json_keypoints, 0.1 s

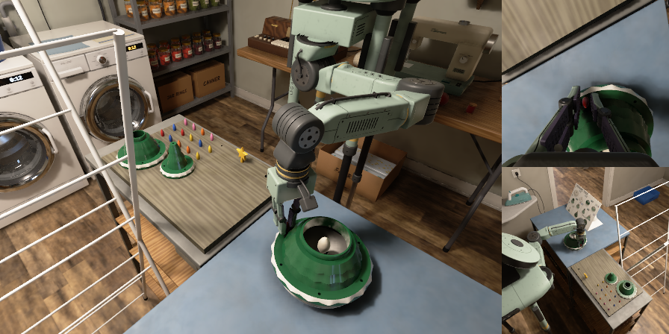R 689 227 75, 0 0 -100, -87 50 0, 17. Base. Camera 1077 446 591, -59 -49 -63, -64 77 1
{"arm": {"points": [689.0, 227.1, 194.5, 704.9, 217.6, 74.5, 672.9, 235.9, 74.5]}, "base": [0.0, 0.0, 0.000]}

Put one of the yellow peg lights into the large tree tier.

{"arm": {"points": [688.7, 226.7, 200.1, 708.5, 215.1, 80.1, 668.8, 237.7, 80.1]}, "base": [0.0, -0.1, 0.000]}
